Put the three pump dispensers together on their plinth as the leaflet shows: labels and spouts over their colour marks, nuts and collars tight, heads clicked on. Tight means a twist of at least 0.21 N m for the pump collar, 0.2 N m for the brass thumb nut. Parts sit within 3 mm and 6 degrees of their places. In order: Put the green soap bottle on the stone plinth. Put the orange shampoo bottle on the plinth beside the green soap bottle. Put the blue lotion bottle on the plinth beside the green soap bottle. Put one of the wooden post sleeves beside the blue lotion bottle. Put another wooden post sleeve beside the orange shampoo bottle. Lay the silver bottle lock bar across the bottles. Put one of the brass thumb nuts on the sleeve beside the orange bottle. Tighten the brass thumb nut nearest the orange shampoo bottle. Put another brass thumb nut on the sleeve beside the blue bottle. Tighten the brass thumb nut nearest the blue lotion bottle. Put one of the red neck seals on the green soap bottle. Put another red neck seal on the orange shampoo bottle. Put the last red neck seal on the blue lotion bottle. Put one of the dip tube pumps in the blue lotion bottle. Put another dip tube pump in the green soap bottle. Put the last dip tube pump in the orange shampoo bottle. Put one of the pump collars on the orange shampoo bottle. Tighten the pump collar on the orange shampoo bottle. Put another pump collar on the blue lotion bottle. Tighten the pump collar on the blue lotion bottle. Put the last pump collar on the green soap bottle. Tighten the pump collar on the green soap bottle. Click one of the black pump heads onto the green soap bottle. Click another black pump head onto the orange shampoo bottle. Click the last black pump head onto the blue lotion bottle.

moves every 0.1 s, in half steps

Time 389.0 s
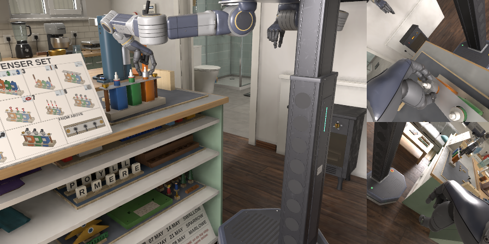C519 R626540678500600500432500426018t515524624i515570626m507543574r490540566l479539559e685509641 L458554575501600501407501462025t515474624i524433625m506434625r490457556l478458551e475509504

hold
L502498496498504502500
hold
hold
hold
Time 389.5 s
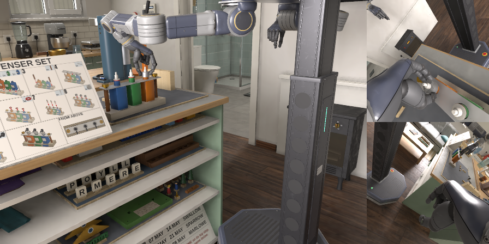C519 R626540677500600500432500426018t515524624i515570626m507543574r490540566l479539559e685509641 L458554574500600500406500466025t515474624i524433625m506434625r490457556l478458551e474509507

Lt500488497i499505499m500506498
L502500498500492500500t500496499i500502499m500502499
L500500498500458500500t500501500i500499500m500499500e511498467
L500500498500422502500t500502500i500498500m500498500
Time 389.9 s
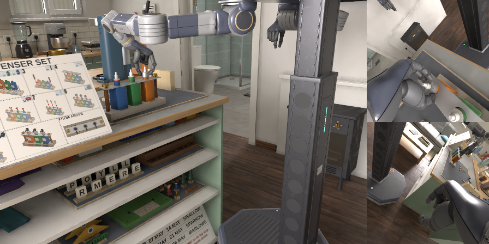C519 R626540678500600500432500426018t515524624i515570626m507543574r490540566l479539559e685509641 L457554575500600500415500447028t514475624i524432625m506432625r490457556l478458551e475509504

L502500496500406502500t501503500i500496500m500497500e538504416
L502498498500404500500t501503500m500497500
L500498498500402500500e549490421
L500498500502402502500m500497500r500501501l500501501
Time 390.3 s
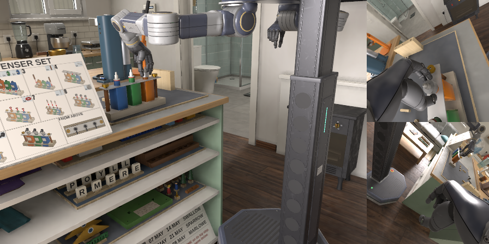C519 R626540677500600500432500426018t515524624i515570626m507543574r490540566l479539559e685510641 L457554574500600499472499404034t515478624i524429625m506429625r490457556l478458551e484508486

L502500498502404502500i500499501r500500503l501502504e547460441
L502498498502408500500i499499501r500501504l500501503
L502498498502418500500r500503505l501502505e528422479
L502500500502428502500i499499500r500502506l500500503
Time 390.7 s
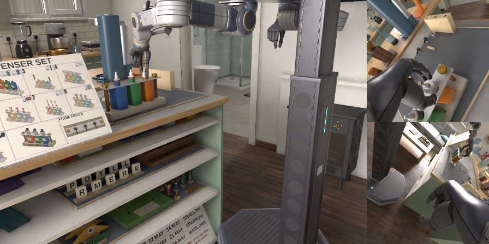C519 R626540677500600500432500426018t515524624i515570626m507543574r490540566l479539559e685510641 L457554574500600499536499407036t515479624i524428626m506427625r490459561l478460556e492496477

L502500500500432502500r500500504l500500503e507440509
L502500500500432500500r500499503l500500502e493490509
L500500498500430500500r500500502e479534510
L498498498500426500500e466548523
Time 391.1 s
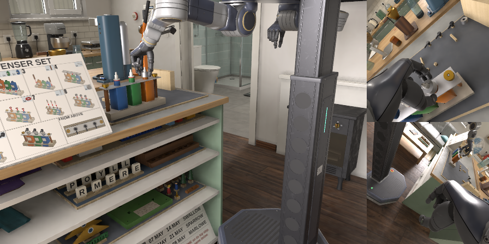C519 R626540678500600500432500426018t515524624i515570626m507543574r490540566l479539559e685510642 L458554574500600499577499436037t515479624i523427625m506427625r490459565l478460558e491492479

L498498498500418500500l501500501
L500498498500410500500r500500501
L500498498500406502500l501500501
L500500498498402500500t500496501i500505500m500505500l500501501e447486600
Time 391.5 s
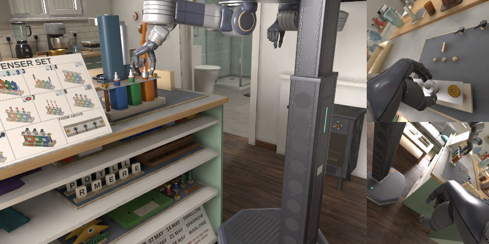C519 R626540677500600500432500426018t515524624i515570626m507543574r490540566l479539559e684510642 L457554574500600501600500498037t515479624i523427625m506427625r490460566l479460559e481495492

L502500498498402500500
L502498498498412500500t500496500i500505500m500505500e467488594
L502500498498446498500i500501500m500501500
Lt501488497i500505499m500506498r500500498l501500499
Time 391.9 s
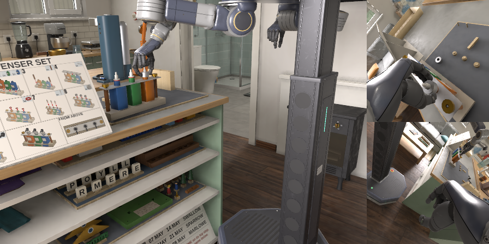C519 R626540678500600500432500426018t515524624i515570626m507543574r490540566l479539559e685510642 L457554575500600500588500547029t515475624i523432625m506431626r490460566l478461560e474492510

Lt502479494i499509497m500510496r500500497l501500497
L502498496500508500500
L500500498500544500500i499510497m500511496r500500497l501500497
L500500498500580500500t502482495i499509498r500500497l501499497e529490423
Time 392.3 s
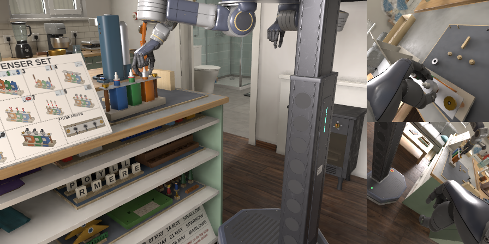C519 R626540678500600500432500426018t515524624i515570626m507543574r490540566l479539559e685510641 L457554575501600500596500527025t516473624i524433625m506433625r490460563l479461556e475492507

L502500496500596500500
L502500496500598500500t501480494r500500497l500500498e551504399
L502500498502598500500t500481495m499509497l500500498
L502500498502594500500t500483495i499508498r500499497l500500498
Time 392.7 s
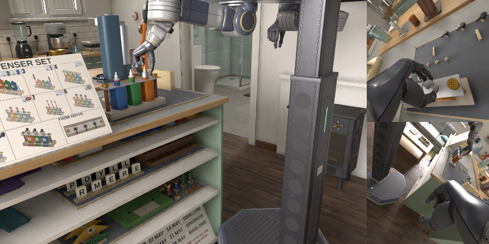C519 R626540677500600500432500426018t515524624i515570626m507543574r490540566l479539559e685510642 L457554574500600499590499456025t516473624i524434625m506433625r490460560l479460553e485493486

L500500500502586500500m499508497r500499497l500499498e543510444
L500500500502576500500t500485496i499507498e533480467
L500500498502572500500t500486496r500499498l500499499e522486480
L502500498502570500500m500507498l500499499
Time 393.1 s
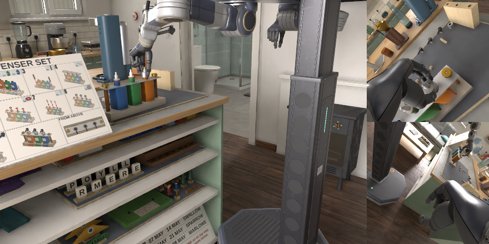C519 R626540677500600500432500426018t515524624i515570626m507543574r490540566l479539559e684510642 L457554574500600499552499414025t516473624i524434625m505433625r490459557l478459552e492492478

L500500498502570500500i499506499r500499499
L500500498500576500500
L502500498500586500500r499498499e474564523
L502500498500592500500
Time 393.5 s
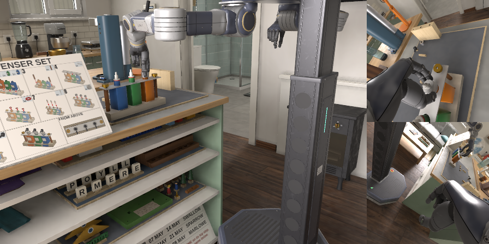C519 R626540677500600500432500426018t515524624i515570626m507543574r490540566l479539559e684510642 L457555574500600500495500400025t516473624i524433625m505433625r490457556l478459551e489505479

L502500498500596500500t500487497e455534559
L502500500500600500500
L502500500500600500500t499488497m501507498e453504577
L504500498500600500500m501506498
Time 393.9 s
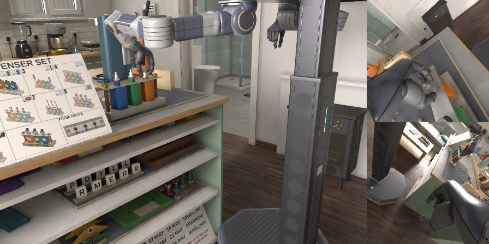C519 R626540677500600500432500426018t515524624i515570626m507543574r490540566l479539559e685510642 L457555574500600501429501429026t516474624i524433625m506433625r490457556l478459551e480511493

L502500498498600502500t499488497e460486588
L502500498498584502500t499489497i499505498
L502498498498546500500
hold
